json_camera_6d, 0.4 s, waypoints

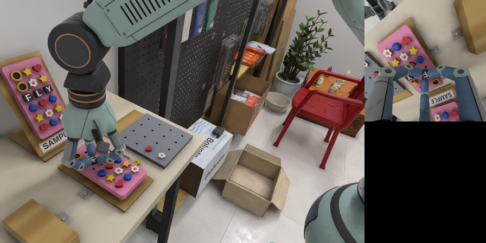R -184 81 526, -15 79 59, -99 -13 -6, 14, tips 0 -16 134, 11 7 132, -14 7 132. Base. Camera 464, 15 -79 -60
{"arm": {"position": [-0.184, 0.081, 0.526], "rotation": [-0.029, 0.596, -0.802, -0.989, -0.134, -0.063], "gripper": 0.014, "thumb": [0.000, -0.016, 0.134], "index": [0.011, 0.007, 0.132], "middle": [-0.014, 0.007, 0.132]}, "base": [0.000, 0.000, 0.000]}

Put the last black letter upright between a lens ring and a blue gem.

{"arm": {"position": [-0.186, 0.087, 0.527], "rotation": [-0.003, 0.600, -0.800, -0.990, -0.117, -0.084], "gripper": 0.000, "thumb": [0.000, -0.007, 0.127], "index": [0.003, 0.002, 0.127], "middle": [-0.003, -0.002, 0.123]}, "base": [0.000, 0.000, 0.000]}
